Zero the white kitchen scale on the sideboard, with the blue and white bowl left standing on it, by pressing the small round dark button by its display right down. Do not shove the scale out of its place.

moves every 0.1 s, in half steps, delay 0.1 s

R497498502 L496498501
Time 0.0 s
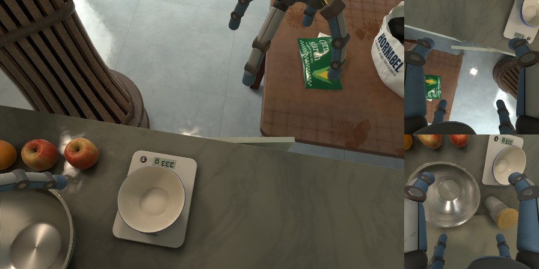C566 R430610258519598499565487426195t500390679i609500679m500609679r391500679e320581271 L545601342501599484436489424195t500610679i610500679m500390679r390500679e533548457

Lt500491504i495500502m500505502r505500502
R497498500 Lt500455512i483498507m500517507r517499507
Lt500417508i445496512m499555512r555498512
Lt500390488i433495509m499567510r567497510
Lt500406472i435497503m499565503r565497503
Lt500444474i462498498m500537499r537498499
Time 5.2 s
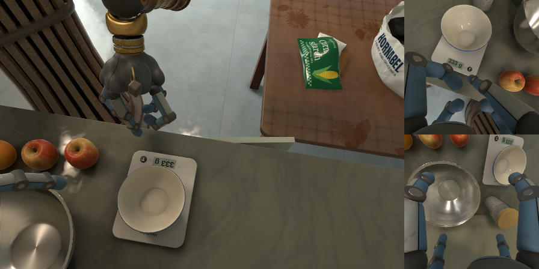C566 R429610258519598499565487426195t500390679i609500679m500609679r391500679e320581271 L470645317499582443449451430014t500500679i534500633m500466632r465500632e492642444

L500544467e443538478
L500552470e438538484
L499554478e442534493
L499546488
L500536497
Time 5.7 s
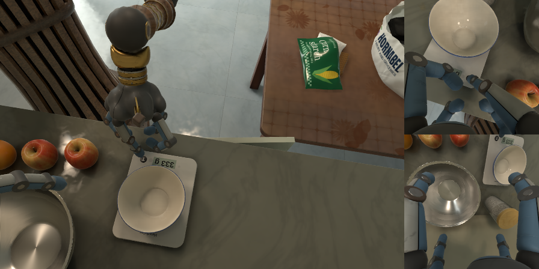C566 R429610258519598499565487426195t500390679i609500679m500609679r391500679e320581271 L470659309499582443449451430014t500500679i534500633m500466632r465500632e476653439

L501530502
L498524501
L500520503
L500518503e494504505
L500514503e500500503
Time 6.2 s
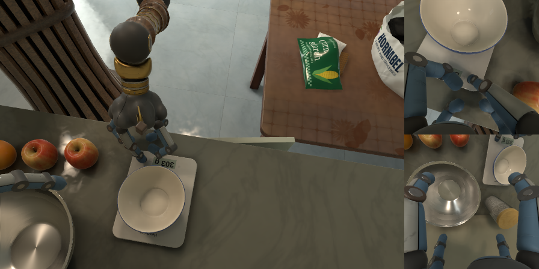C566 R429610258519598499565487426195t500390679i609500679m500609679r391500679e320581271 L470666309499582442449450430015t500501679i534500633m500466632r465500632e470656441

Lt500499499
hold
Lt500497498
L500510500
L500500500t500496498
